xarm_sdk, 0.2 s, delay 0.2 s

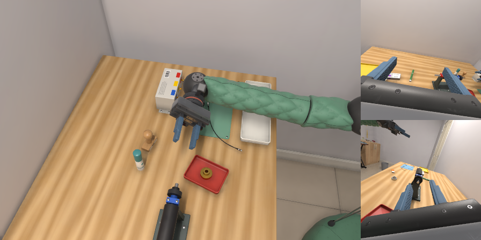R 836 -187 167, 18 98 0, 85 -15 50, 41. L 758 339 322, 93 -32 -17, -32 -95 3, 110. Camera 835 228 823, 2 -60 -80, -100 -1 -1
right.set_servo_cartesian([836.3, -186.6, 166.8, 90.5, -59.9, 169.3])
right.set_gripper_position(316)
left.set_servo_cartesian([757.7, 339.0, 321.7, 170.0, -80.0, -9.0])
left.set_gripper_position(850)

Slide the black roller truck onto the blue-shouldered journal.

finish()
